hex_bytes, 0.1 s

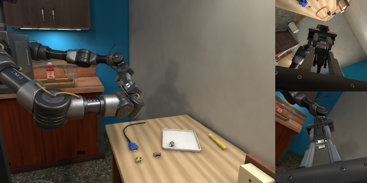R -45 213 920, -13 -18 98, 70 -72 -4, 30. L -61 196 950, 13 17 -98, 70 -72 -3, 33. Camera 440, 0 25 97, 100 0 0

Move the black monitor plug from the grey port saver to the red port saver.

800800800800800800FFF7E37FE7EC800800800FFF
